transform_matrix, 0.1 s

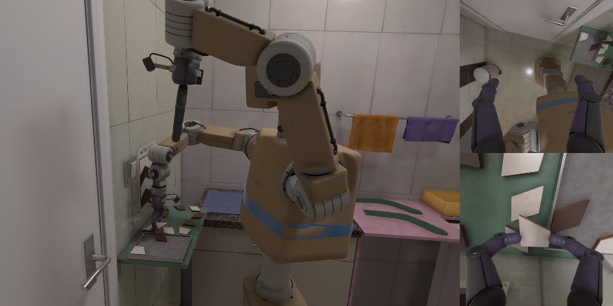R 417 -294 37, 5 -1 -100, 18 98 0, 42, tips 0 -32 130, 0 27 131. L 333 196 513, 15 0 -99, 0 -100 0, 126, tips 0 75 146, 0 -74 147. Base. Camera 329 816 604, -18 -96 -22, -98 17 4
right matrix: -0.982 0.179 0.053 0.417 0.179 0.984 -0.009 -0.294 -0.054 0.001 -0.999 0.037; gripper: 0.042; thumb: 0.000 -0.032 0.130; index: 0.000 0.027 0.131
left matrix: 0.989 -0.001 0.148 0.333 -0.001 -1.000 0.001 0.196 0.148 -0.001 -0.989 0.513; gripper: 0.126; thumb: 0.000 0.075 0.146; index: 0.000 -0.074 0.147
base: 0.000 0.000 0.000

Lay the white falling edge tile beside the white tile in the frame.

right matrix: -0.976 0.213 0.052 0.440 0.213 0.977 -0.011 -0.239 -0.053 0.001 -0.999 0.038; gripper: 0.027; thumb: 0.000 -0.028 0.129; index: 0.000 0.020 0.129
left matrix: 0.989 -0.002 0.149 0.334 -0.002 -1.000 0.000 0.197 0.149 0.000 -0.989 0.513
